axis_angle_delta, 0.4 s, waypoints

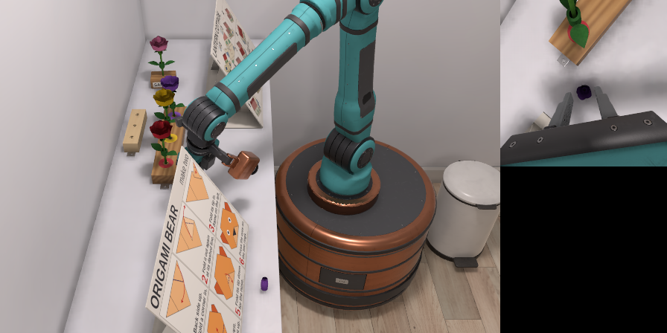R 665 31 64, 8 -25 -97, -94 -34 1, 41. Base. Camera 1110 989 1048, -40 -62 -67, -84 55 0

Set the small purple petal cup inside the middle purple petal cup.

position: 0.1 0.0 -3.3; rotation: 0.81 -0.41 0.42 0.3
base: 0.0 0.0 0.0
